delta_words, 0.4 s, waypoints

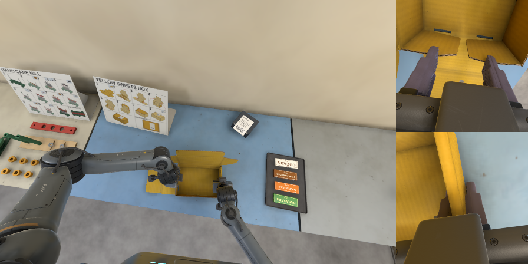R 123 918 64, 2 94 34, 100 0 -5, 14. L -116 851 72, 1 100 0, -8 1 -100, 63. Base. Camera 945, 0 93 36, 100 0 0

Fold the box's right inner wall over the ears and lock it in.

R right 1 down 18 near 1 tipaway 0 close 5 L left 1 down 5 near 1 tipaway 0 open 1 B500500500
